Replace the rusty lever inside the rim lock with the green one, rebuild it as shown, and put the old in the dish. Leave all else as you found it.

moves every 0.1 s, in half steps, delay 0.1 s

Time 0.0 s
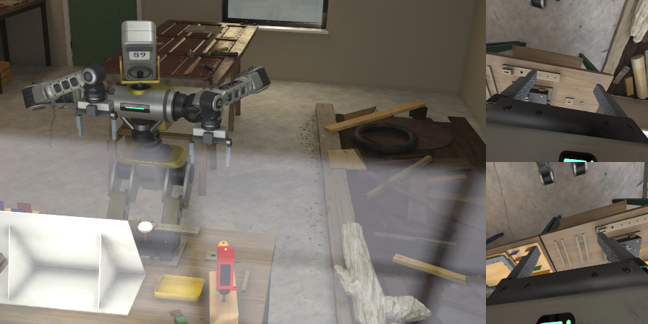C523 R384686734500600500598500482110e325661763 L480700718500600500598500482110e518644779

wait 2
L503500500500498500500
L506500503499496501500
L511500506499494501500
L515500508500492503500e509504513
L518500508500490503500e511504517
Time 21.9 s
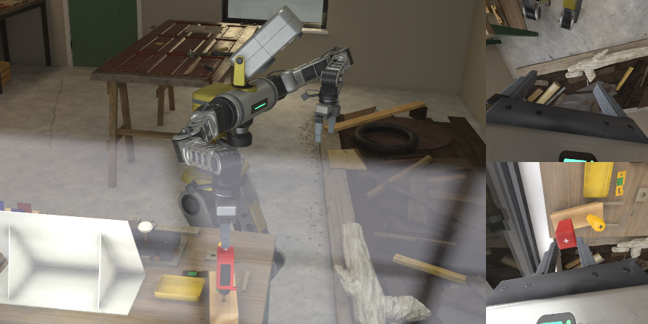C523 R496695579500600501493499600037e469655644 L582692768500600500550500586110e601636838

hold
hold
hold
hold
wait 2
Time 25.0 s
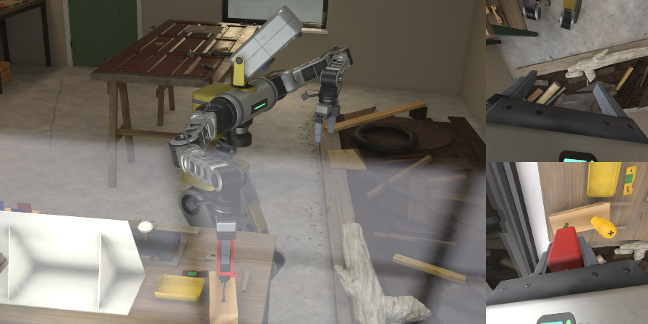C523 R496702579500600500493500600042e466659644 L581692768500600500550500586110e601636838

R512432516
R537446542
R553466568
R560486589
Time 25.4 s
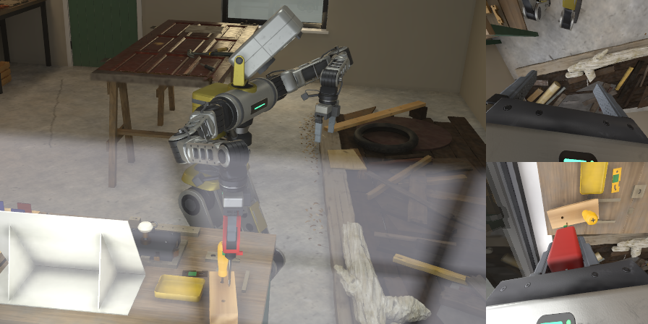C523 R501689585500600499493500600042e467655644 L581692768500600500550500586110e601636838

R549502602
R528506613501500499500
R507506619
R493504616
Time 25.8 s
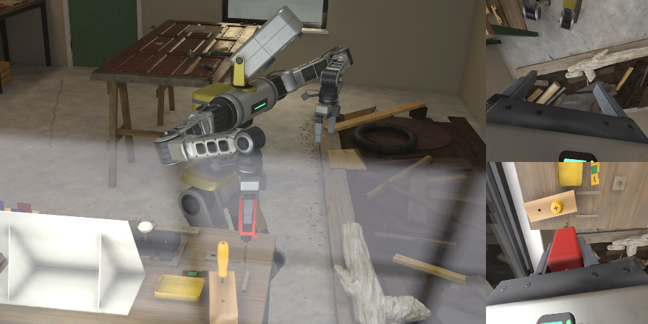C523 R510689607500600499493501600042e456658646 L581692768500600500550500586110e601636838

R488504599
R487502572
R491502544
R495500518
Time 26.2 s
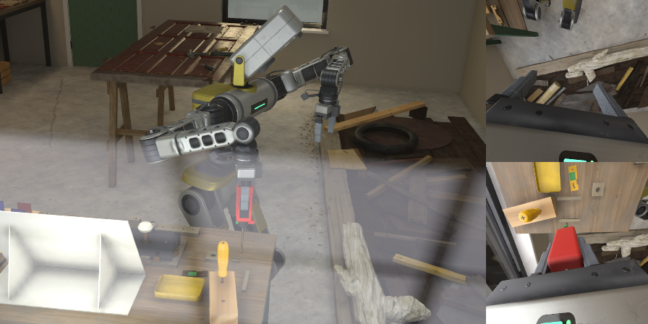C523 R507690625500600499493501600042e445659651 L581692768500600500550500586110e601636838

hold
R500498500
hold
B499500499
B499500494
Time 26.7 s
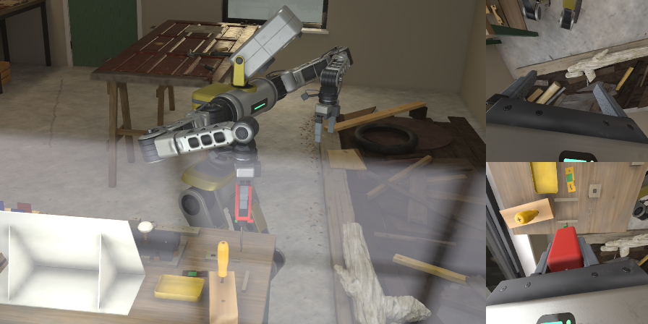C523 R507690626500600500493500600042e444659652 L581692768500600500550500586110e601636838

B500500487
B501500480
B500500474
R499498501 B500500468
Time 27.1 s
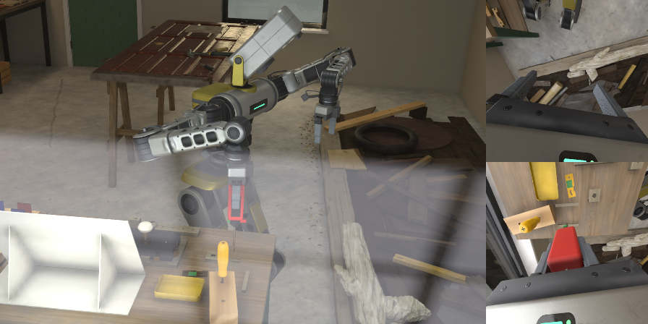C523 R501690626500600500498500600042e440659654 L581692764500600500554500584110e603636834

B500500461
B500500455
R499498499 B500500450
L499500499 B500500445
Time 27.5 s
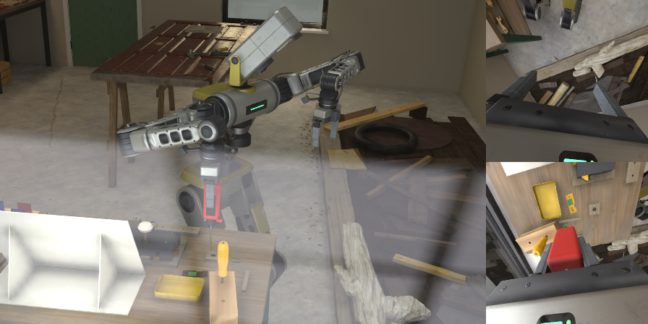C523 R482690627500600500510500600042e426659661 L580692754500600500564500577110e610636822

B500500439
B500500434
B500500431
B500500427
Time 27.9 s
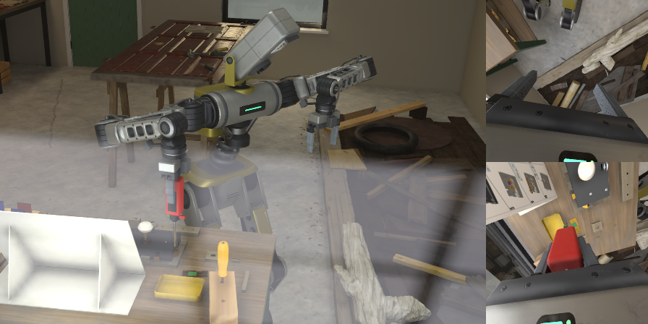C523 R455690632500600500528500596042e408659675 L575692739500600500577500563110e617636800

R499498501 B500500424
B500500421
B500500418
B500500416
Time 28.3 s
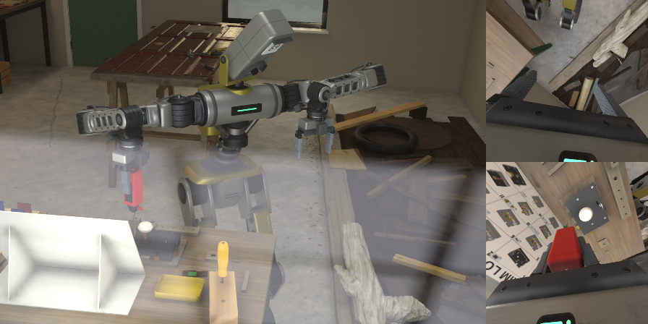C523 R424690645500600500550500587042e388659698 L565692721500600500590500544110e620636772

L500500500 B500500416
B500500415
B500500415
B500500415
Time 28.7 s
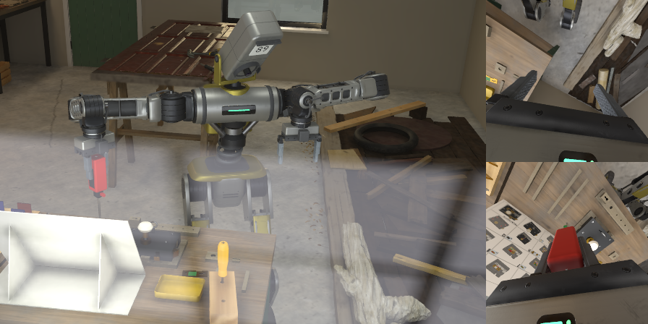C523 R394690668500600500570500571042e373659728 L550692706500600500598500520110e616636741

B500500416
B500500417
B500500420
B500500422
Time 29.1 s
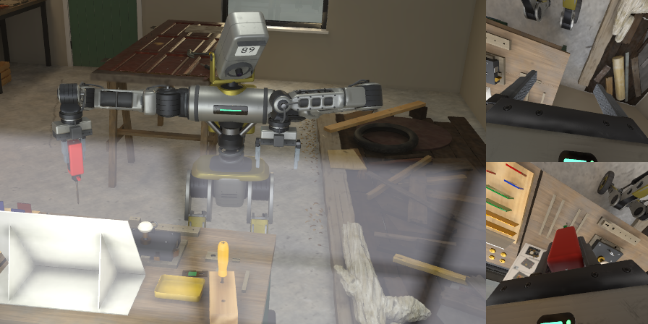C523 R372690697500600500586500552042e366659760 L532692694500600500600500495110e605636712

B500500425
B500500429
B500500433
R501498499 B500500437
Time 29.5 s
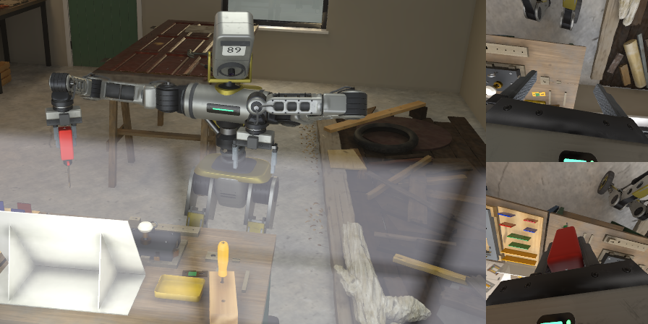C523 R358690726500600500595500531042e367659790 L514692688500600500596500473110e588636689

B500500441
B500500447
B500500452
B500500458
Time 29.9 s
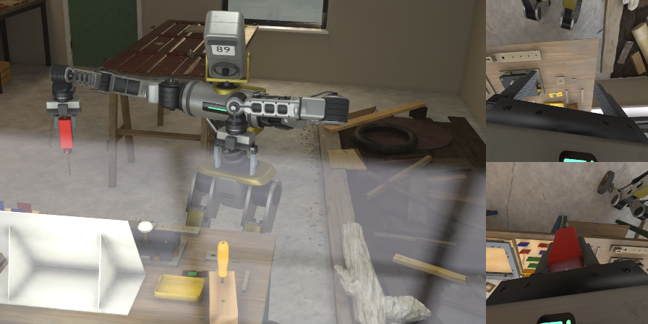C523 R352690750500600500599500515042e372659813 L499692687500600500590500457110e572636674

R501498499 L503500500 B500500464
B500500471
B500500477
B500500484
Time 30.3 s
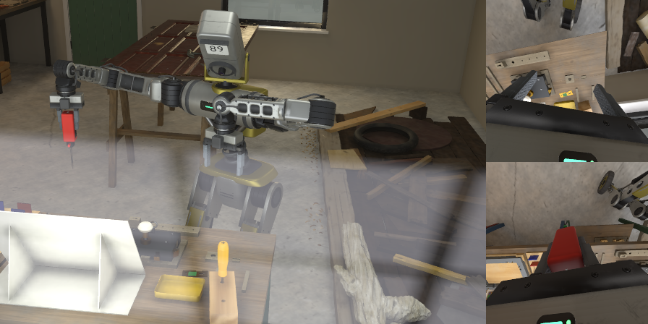C523 R351690765500600500600500504042e377659826 L491692687500600500585500448110e561636666

R500498497 B500500490
hold
hold
L476514489500514500460
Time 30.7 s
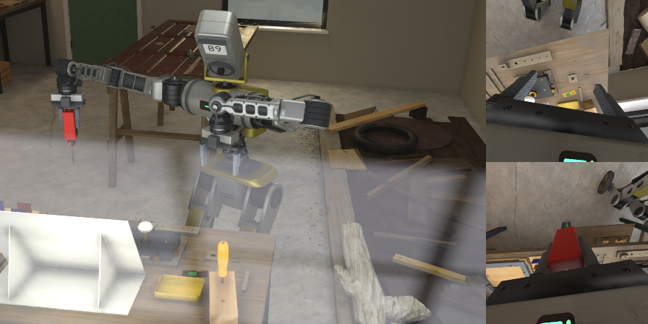C523 R351690768500600500600500502042e379659830 L489692687500600500584500445110e557636664

L450528475500530500460
L422544460500544500467
L404554453500554500500
L397560448499560501500e403530484
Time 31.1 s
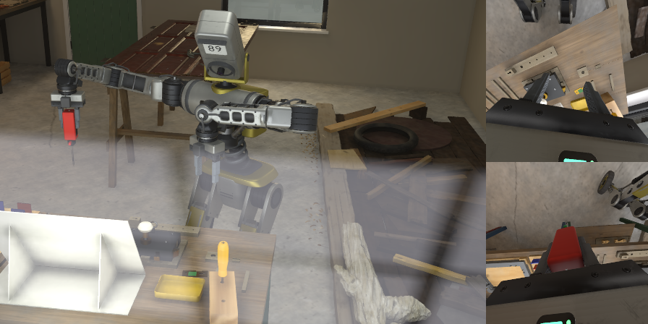C523 R351690768500600500600500502042e379659830 L477699681501600501568500427066e548638661

L394560448499562501500e404530491
L394558448499562501500e405534498
L394560448500562503500
L397558448500562503500
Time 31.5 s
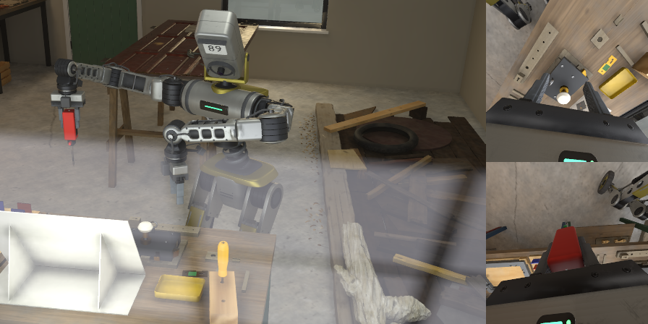C523 R351690768500600500600500502042e379659830 L454712670501600500528500404066e527645659

L401554452499558501500
L422542463497546503500
L447530475497532503500
L474514483499516501500
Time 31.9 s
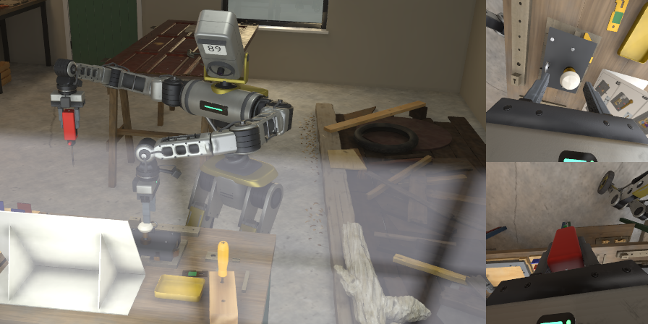C523 R351690768500600500600500502042e379659830 L435722661501600500491500400066e508655662

hold
hold
hold
L499500501
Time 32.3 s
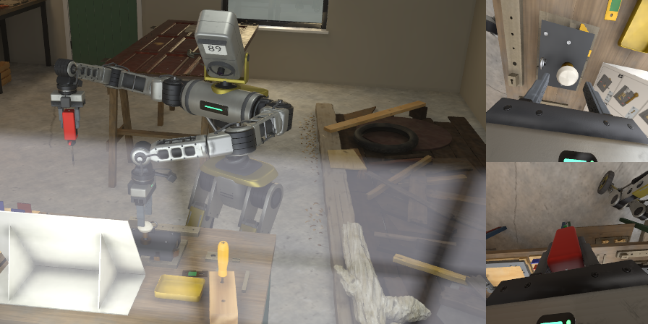C523 R351690768500600500600500502042e379659830 L433723660501600500486500401066e504657664

L500500500
hold
hold
hold
L501520499
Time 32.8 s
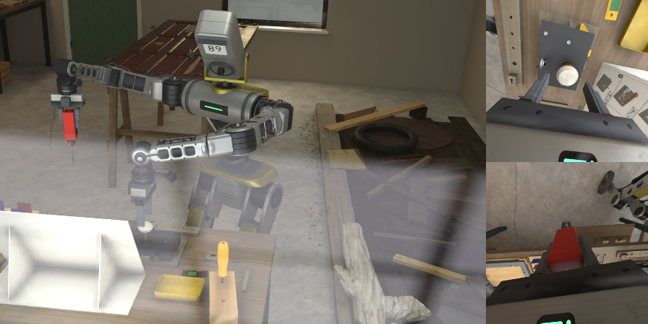C523 R351690768500600500600500502042e379659830 L433723660500600500486500401066e504657663

L503538497e500516500
L501544499e501514501
L500536500
L500522500
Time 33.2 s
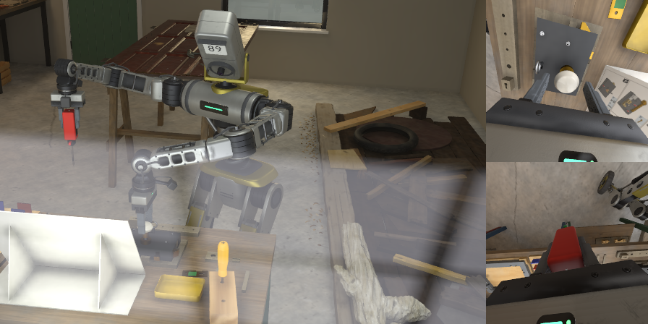C523 R351690768500600500600500502042e379659830 L434731659500600500486500401066e504659664

L500508500
hold
hold
L500500500501500501475
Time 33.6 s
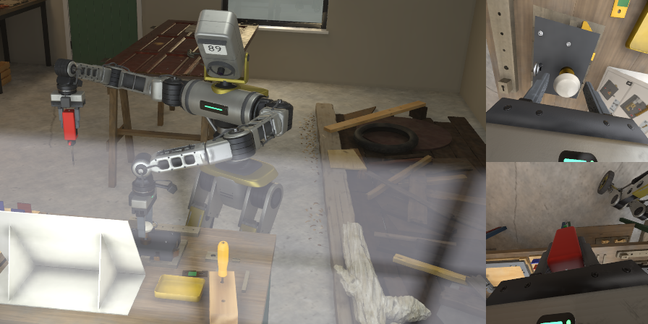C523 R351690768500600500600500502042e379659830 L434733660500600500486500401066e504661664

hold
hold
hold
L501484499
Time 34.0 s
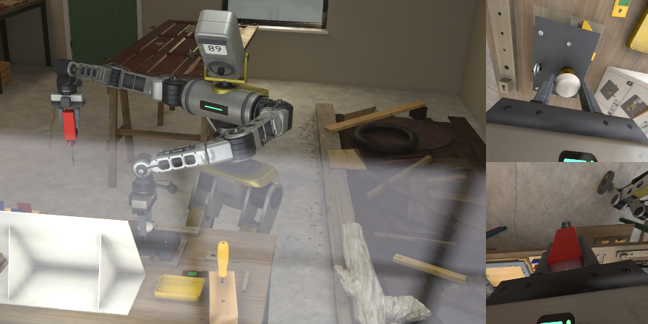C523 R351690768500600500600500502042e379659830 L434733660500600501486500401046e504661664

L501460499
L500436503499500501500
L498422507
L489436535
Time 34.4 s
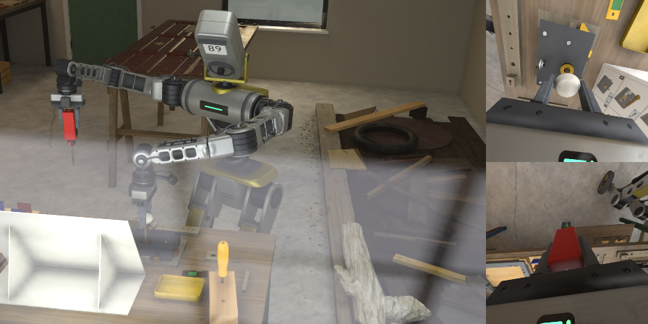C523 R351690768500600500600500502042e379659830 L434723660499600500486500401046e505658663

L474466578e474472516
L472498614
L484518627
L501536622
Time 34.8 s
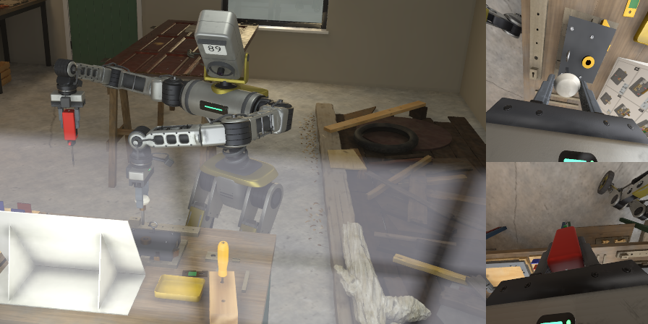C523 R351690768500600500600500502042e379659830 L429718678500600499486499401046e501652666

L511546612e471510516
L511552585
L507554546
L502550514
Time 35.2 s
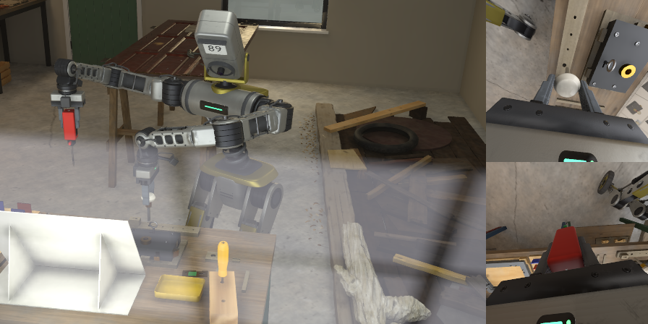C523 R351690768500600500600500502042e379659830 L431728699499600500486499401046e495654669

L500538500
L500524500
L501510499
R501498501 L500502500
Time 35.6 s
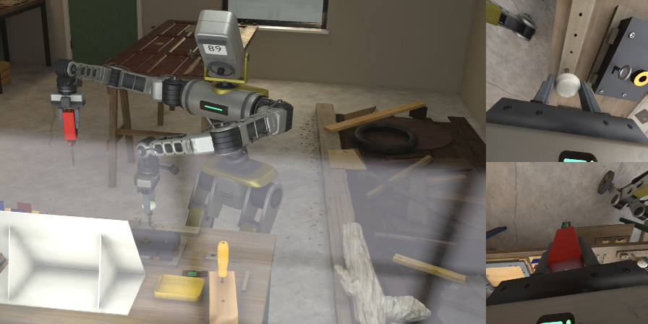C523 R351690768500600500600500502042e379659830 L431735700499600500486500401046e494659670

R500498500
hold
hold
L501500499500500500514
hold
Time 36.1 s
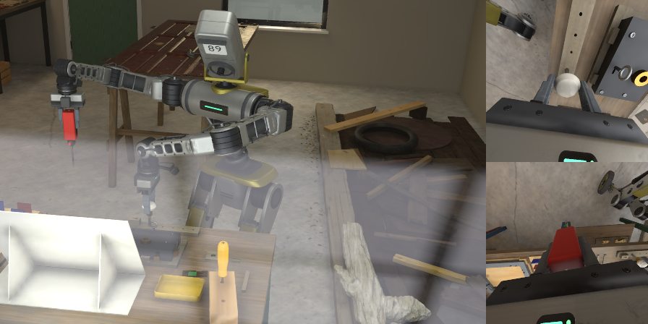C523 R351690768500600500600500502042e379659830 L431735700499600500486500401046e493660670

hold
hold
L501496501
L501472501
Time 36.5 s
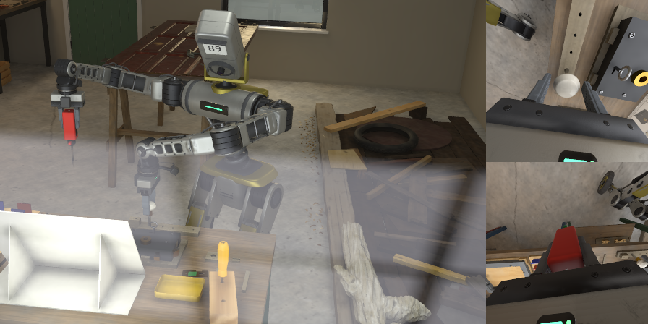C523 R351690768500600500600500502042e379659830 L431735699499600500486500401060e494660670

L502452493
L510456458
L523476422
L529500396e552496471
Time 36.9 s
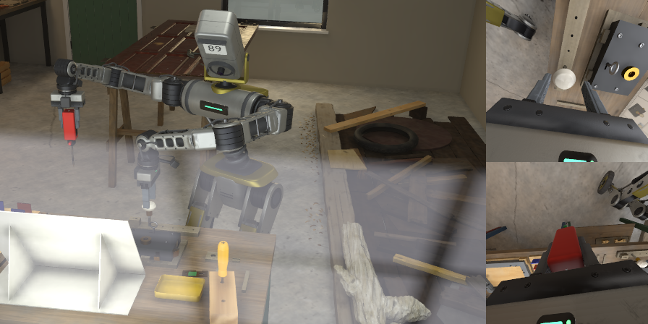C523 R351690768500600500600500502042e379659830 L432728696499600500486500401060e496656668

L528518395
L520540424
R501498501 L511558462
L503554486
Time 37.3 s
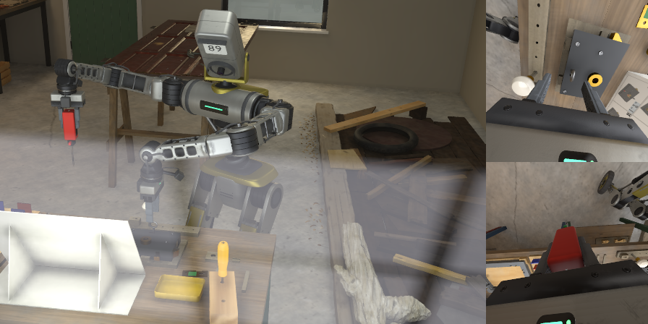C523 R351690768500600500600500502042e379659830 L437731676499600500486500401060e506658663

R500498500 L502538496
L500520500
hold
hold
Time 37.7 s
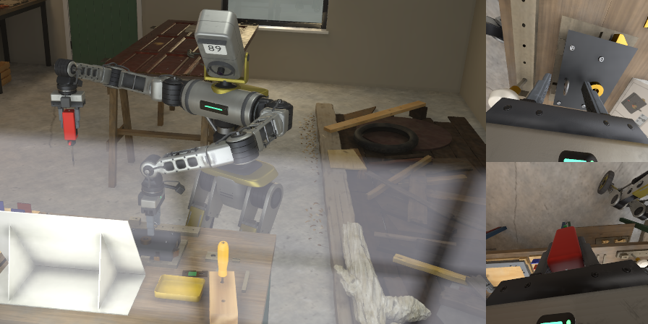C523 R351690768500600500600500502042e379659830 L438740674500600500486500401060e506663663

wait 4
L500500500500500500460
L500500500500500500460
L500500500500500500460
L501500501500500500469
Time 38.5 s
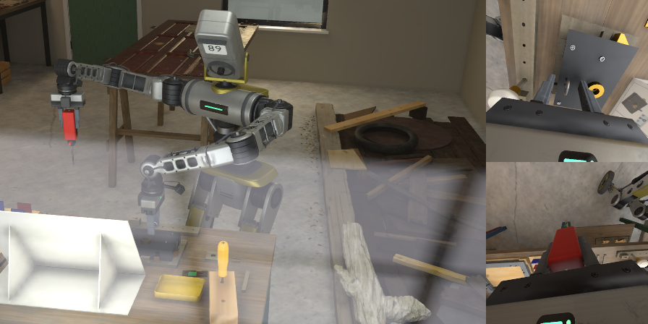C523 R351690768500600500600500502042e379659830 L438740674499600500486500401031e506663663

hold
L501500499
hold
hold
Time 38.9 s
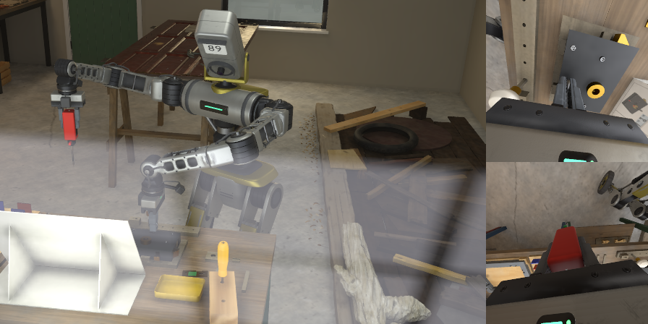C523 R351690768500600500600500502042e379659830 L438740674499600500486500401006e506663663

L500498500
L500494500
L500490500
L501486501
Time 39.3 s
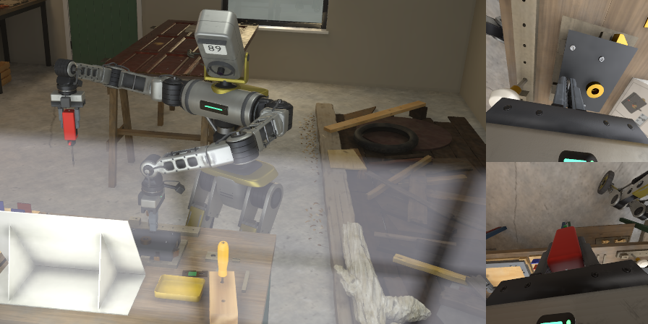C523 R351690768500600500600500502042e379659830 L438739674500600500486500401005e506663663

L501486501
L500488500
L500492500
hold
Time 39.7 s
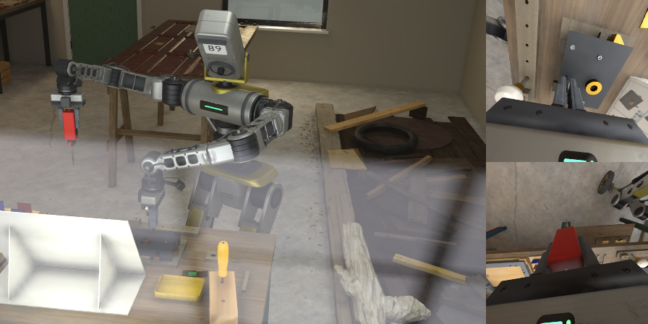C523 R351690768500600500600500502042e379659830 L438737674499600500486500401005e506661662

hold
hold
L500478500e499480501
L497456503
L475454517
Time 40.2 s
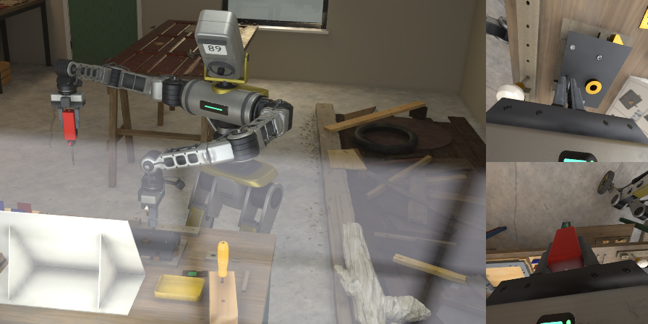C523 R351690768500600500600500502042e379660830 L438735674499600500486500401005e506660662

L449468536
L427486557
L419496572
L442506587e430504548
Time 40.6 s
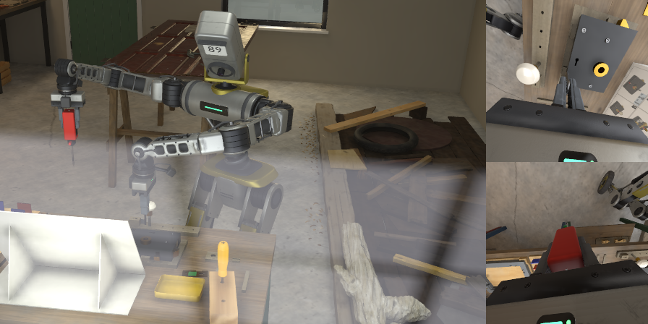C523 R351690768500600500600500502042e379660830 L428728682500600500486500401005e497657667

L468512592500500500500
L489520570
L499528540
L499520514
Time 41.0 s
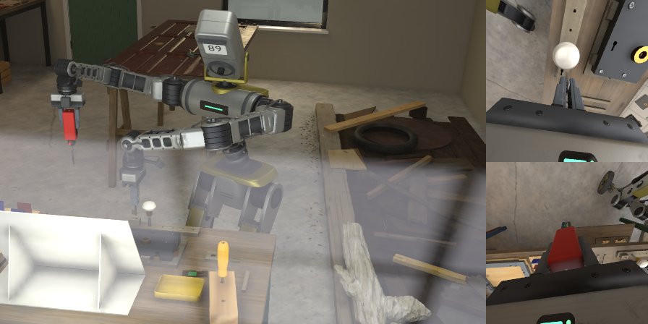C523 R351690768500600500600500502042e379659830 L420730699500600500486500401005e486659676

hold
hold
hold
hold
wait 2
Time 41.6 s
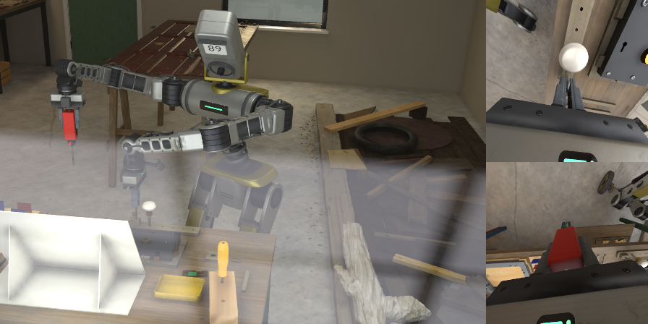C523 R351690768500600500600500502042e379659830 L419733701500600500486500401005e485660677

L500502500
L499506501
L499512501
L500518500
L500526500
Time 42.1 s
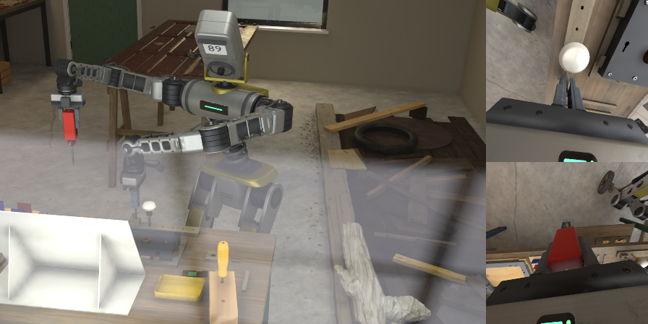C523 R351690768500600500600500502042e379659830 L419735701500600500486500401005e485661677

L500534500
L501534501
L501530501
L500518500
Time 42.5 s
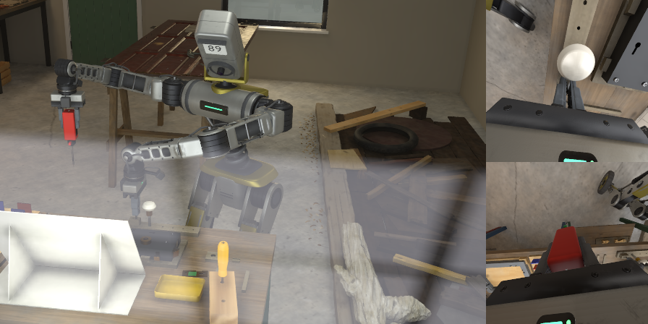C523 R351690768500600500600500502042e379659830 L419742701500600500486500401005e484665678

hold
hold
R515498478500484500500 L500500500500500500540
R531500454500468500500 L500496500500500500540
